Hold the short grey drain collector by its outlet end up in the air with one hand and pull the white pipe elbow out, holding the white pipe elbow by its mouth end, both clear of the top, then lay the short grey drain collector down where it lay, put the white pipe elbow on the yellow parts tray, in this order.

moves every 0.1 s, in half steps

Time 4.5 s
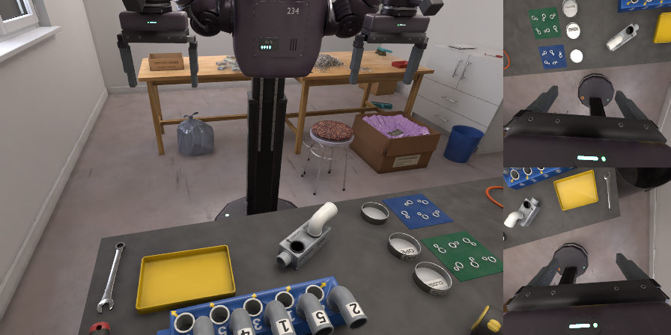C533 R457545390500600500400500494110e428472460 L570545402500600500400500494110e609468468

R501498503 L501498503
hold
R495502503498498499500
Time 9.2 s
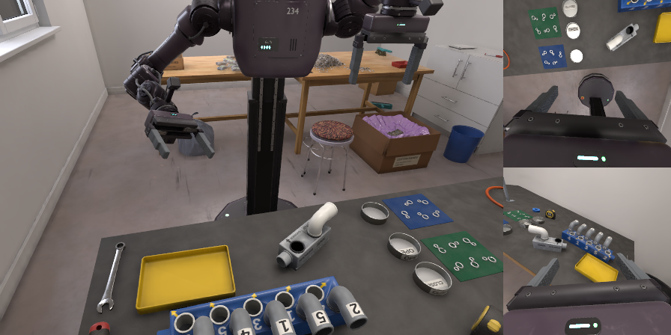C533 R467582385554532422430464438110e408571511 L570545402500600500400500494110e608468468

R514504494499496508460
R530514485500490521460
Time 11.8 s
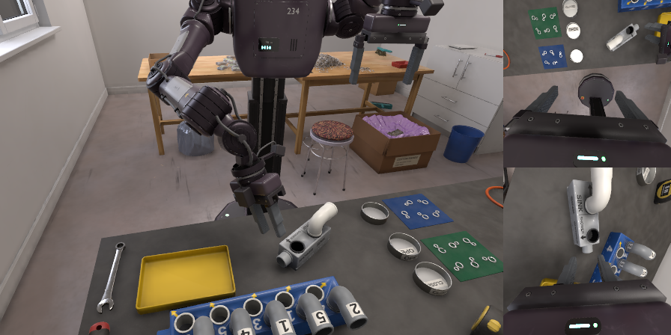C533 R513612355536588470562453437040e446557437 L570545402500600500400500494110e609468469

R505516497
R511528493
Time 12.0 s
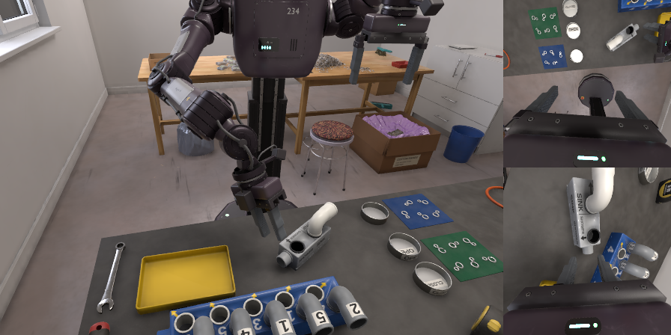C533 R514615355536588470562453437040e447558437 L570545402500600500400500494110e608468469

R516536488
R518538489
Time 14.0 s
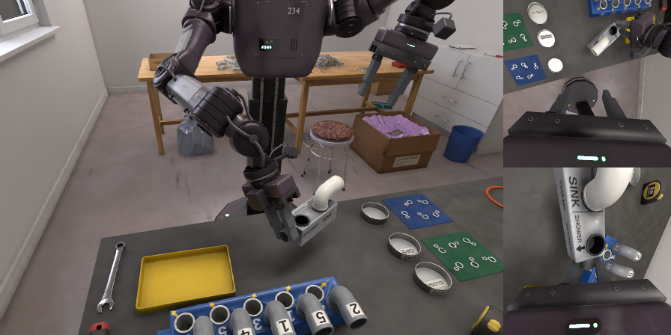C533 R521608350540585464559447439027e451555435 L567553396469595494405469506051e624480468

R501458498478510483500 L488526479487510534500e549570497
R500462500473512479500 L488526479487510534500
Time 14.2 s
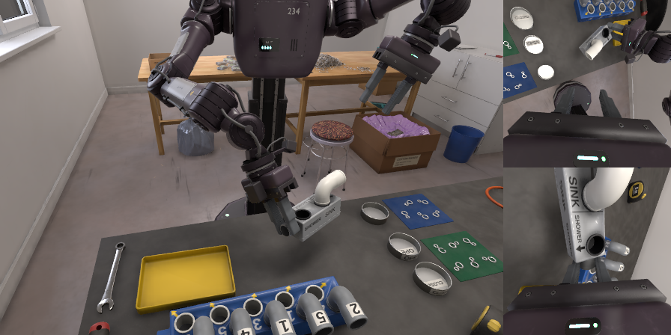C533 R521604349543578455552438442027e446559439 L566556393457590491410458511047e631488468

R501464503472512476500 L487526481487510534500
R500464500472510476500 L489524482487510534500
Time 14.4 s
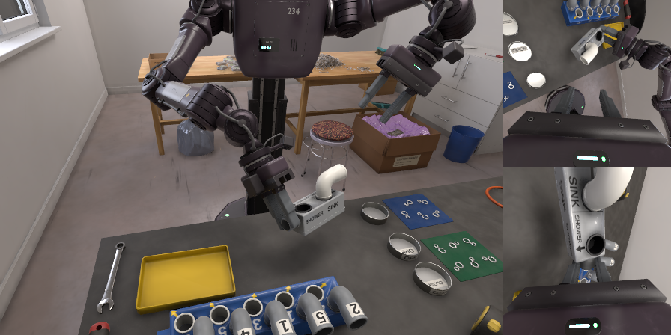C533 R521600349548569445543427447027e440563444 L565559391445583489417447517047e635495470

R500464500472510476500 L490524480487510534500
R502464501472510476500 L490526478485510533500
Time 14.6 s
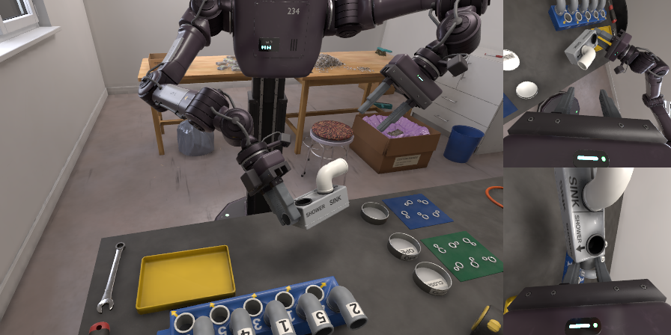C533 R521596349551558436534419453027e435567448 L564562389435575488425438524047e638500470

R500466500475508479500 L490524480483508532500
R497474501480506483500 L490522480483506532500
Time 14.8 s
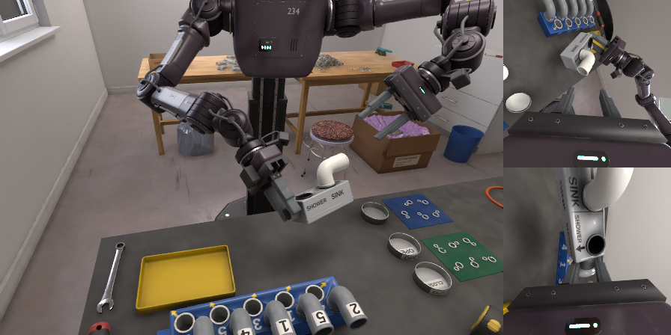C533 R521593349553548430527412460027e432570453 L563565386425565485434431530047e640506471

R499482504487504489500 L492522480485506533500
R499492502494502494500 L492522480483508534500
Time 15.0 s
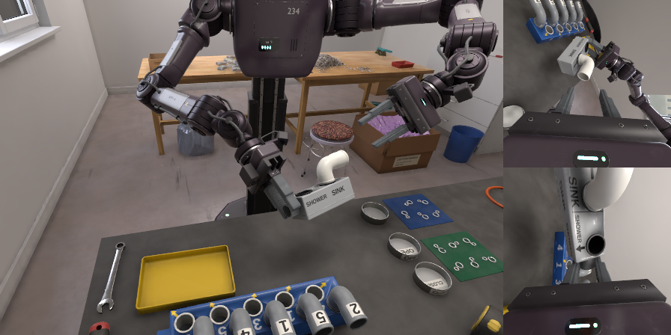C533 R521591349553544428524410463027e431571455 L562568383417554484444425536047e641512471

R499496502 L492522480483506534500
L492522480483504532500
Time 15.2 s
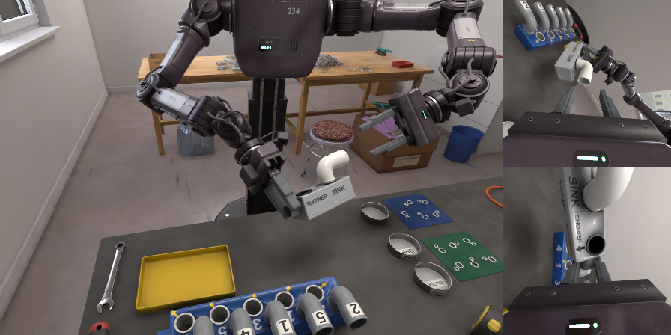C533 R521591349554543427523410464027e431571455 L561570381411542483455421542047e642517471

L493518483484504529500
L494512487487502521500
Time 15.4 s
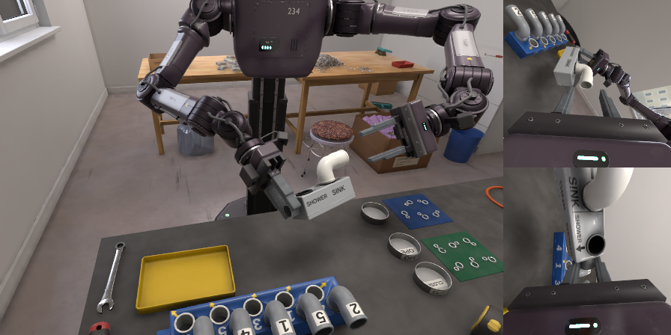C533 R521591349554543428523410464027e431571455 L561573379407531482464420547047e641523469

L496508494492500512500
L498504499496500507500
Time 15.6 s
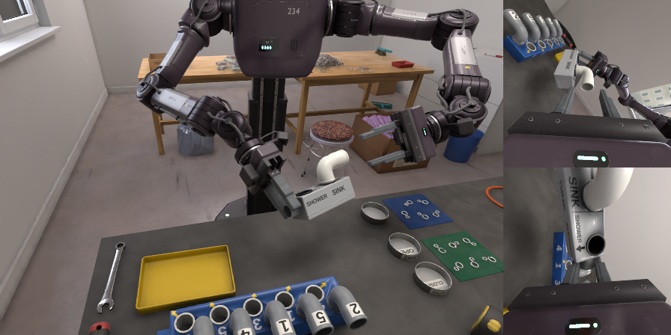C533 R521591349554543428523410464027e431571455 L561573378406527482467420550047e641526469

Le494500492
hold
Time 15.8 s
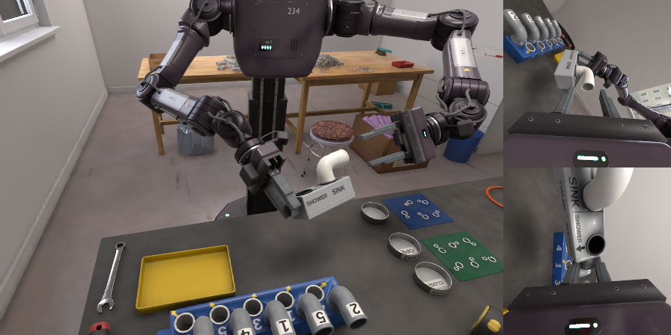C533 R521591349554543427523410464027e431571455 L561573378405526481468420550047e641526469

hold
hold
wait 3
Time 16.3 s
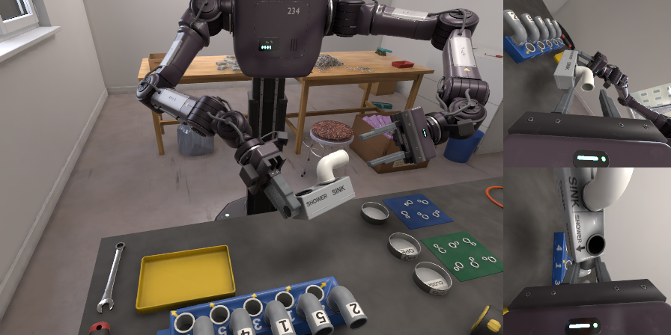C533 R521591349554543428523410464027e431571455 L561574378405527481468420550047e641526468

L497496503
L496496505
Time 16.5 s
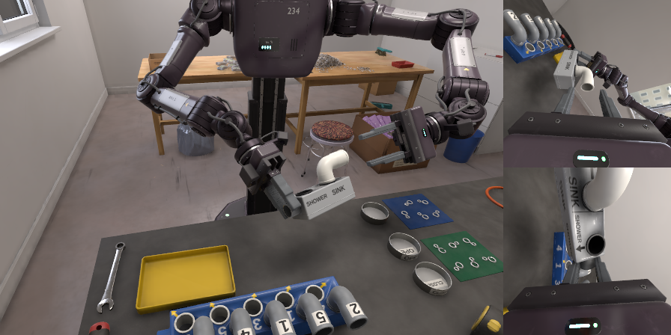C533 R521591349554543428523410464027e431571455 L560573378405527481468420550047e641525468

hold
hold
hold
